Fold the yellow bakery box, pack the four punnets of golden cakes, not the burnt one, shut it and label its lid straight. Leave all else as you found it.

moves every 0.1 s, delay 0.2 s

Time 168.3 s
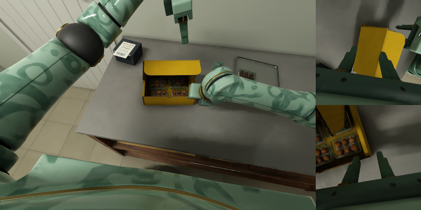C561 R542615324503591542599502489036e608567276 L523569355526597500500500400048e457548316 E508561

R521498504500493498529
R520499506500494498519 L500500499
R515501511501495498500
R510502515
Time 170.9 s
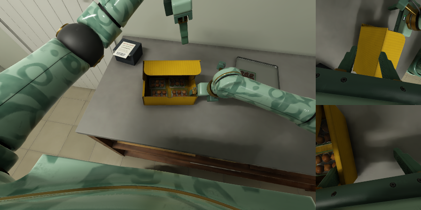C561 R553627336500590544600500500104e611571270 L523569355526597500500500400048e457548316 E508561

R499505502
R500505502
R500504501
R498502501
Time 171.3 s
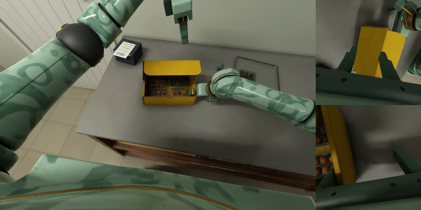C561 R553629337500590544600500500104e610572270 L523569355526597500500500400048e457548316 E508561

R496500500
R495500500
R495499499
R495499499
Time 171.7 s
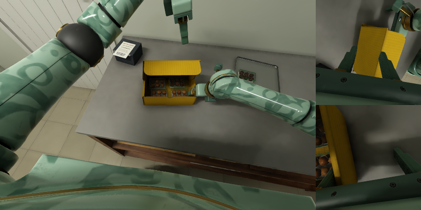C561 R552630337500590544600500500104e609572270 L523569355526597500500500400048e457548316 E508561

R494499499
hold
hold
hold
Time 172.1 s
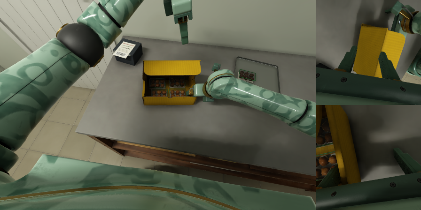C561 R550630337500590544600500500104e608573271 L523569355526597500500500400048e457548316 E508561

R505494497
R509487494
R508481492
R504479490e509487499
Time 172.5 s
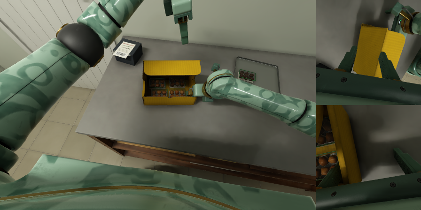C561 R551630337500590544600500500104e609572271 L523569355526597500500500400048e457548316 E508561

R501478490
R500478490500500500497
R501478491500498500497
R503479493499493500489 L500500499500500500503
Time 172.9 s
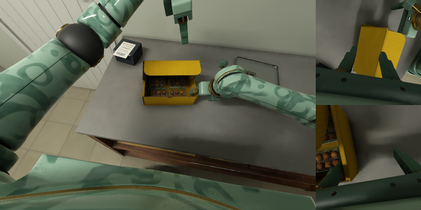C561 R553621333500590544600500500104e613568270 L523569355526597500500500400048e457549316 E508561

R507483498499481500500 L500502495501500500500
R509486503500470500490 L500505491
R507489506500464500500 L500507488501500500500
R502492506500462499492 L500508486501500500504
